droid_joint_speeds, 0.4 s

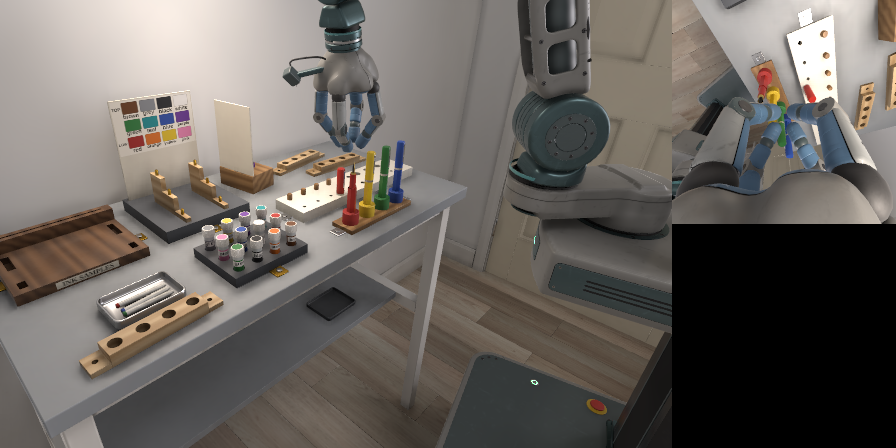R joints -37 14 10 100 31 74 73, 520 160 165, -4 -17 -98, 20 -97 16, 18, tips 0 -19 157, 19 0 158, 0 19 157, -19 0 158. Torso joints 499. Base. Camera 173 850 408, 41 -77 -48, -87 -49 4

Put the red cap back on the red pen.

[0.40, -0.22, -0.11, 0.14, -0.54, -0.10, -1.50, 0.88, 0.000, 0.000, 0.000, 0.000, 0.000, 0.000, 0.000, 0.000, 0.000, 0.000, 0.000, 0.000, 0.000, 0.000, 0.000, 0.000]
